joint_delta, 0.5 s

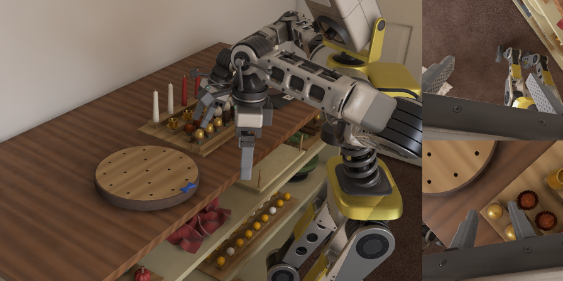R joints 70 81 -85 127 -112 57 24, 402 -282 114, 38 19 -90, 45 -90 0, 46. L joints 7 115 19 119 125 -99 35, 296 342 356, 0 0 -100, 0 -100 0, 110. Torso joints 423. Base. Camera 358 1282 914, 0 -87 -49, -100 -2 3

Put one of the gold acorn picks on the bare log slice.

R446477472467436442519500 B500500500
